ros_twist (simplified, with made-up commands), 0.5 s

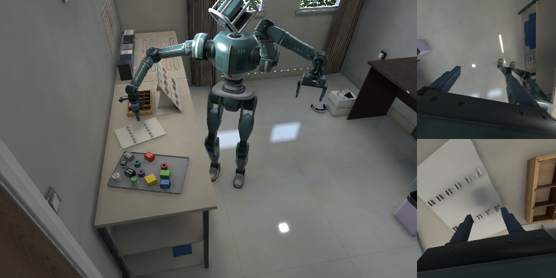R 390 -555 895, -1 1 -100, -85 -52 0, 64. L 313 475 1216, 0 0 -100, 0 -100 0, 110. Base. Camera 1573 338 1984, -70 -23 -68, -31 95 0

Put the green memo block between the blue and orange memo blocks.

right_twist: {linear: {x: 0.199, y: 0.162, z: -0.004}, angular: {x: -0.01, y: 0.00, z: 1.45}}
right_gripper: {position: 0.064}
left_twist: {linear: {x: 0.000, y: 0.000, z: 0.000}, angular: {x: 0.00, y: 0.00, z: 0.00}}
left_gripper: {position: 0.110}
cmd_vel: {linear: {x: 0.000, y: 0.000}, angular: {z: 0.000}}
